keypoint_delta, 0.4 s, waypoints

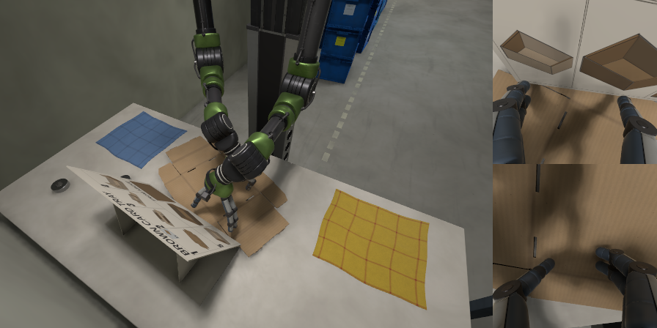R -38 663 488, -1 100 0, -83 -1 56, 60, tips 0 -39 145, 12 39 147, -12 38 147. L -114 632 342, -23 91 -35, -86 -2 51, 126, tips 0 74 146, 12 -73 147, -12 -74 147. Base. Camera 693, -1 76 66, 100 2 0

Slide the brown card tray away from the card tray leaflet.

R468488499479500505522501497t500512499i500489499m500490499 L497475514490486479479487479t500500500i500500500
